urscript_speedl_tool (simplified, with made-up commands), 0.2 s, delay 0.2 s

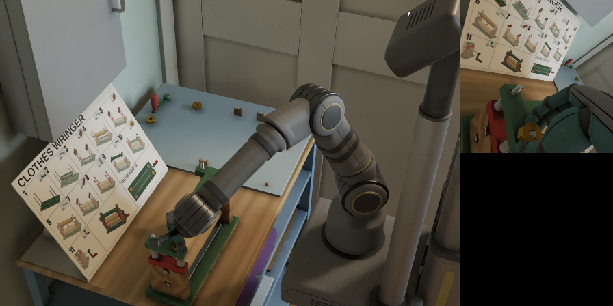R -119 1060 948, -2 100 -1, -30 0 95, 22, tips 13 21 104, 18 55 106, 4 56 105. Base. Camera 1249, -1 65 76, 100 1 0

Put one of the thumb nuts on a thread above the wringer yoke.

speedl(in_tool([-0.003, 0.000, 0.001, -0.01, 0.01, 0.17]), a=5)
rq_move(233)
set_thumb([0.000, 0.000, 0.000])
set_index([0.000, 0.000, 0.000])
set_middle([0.000, 0.000, 0.000])
set_base([0.000, 0.000, 0.00])
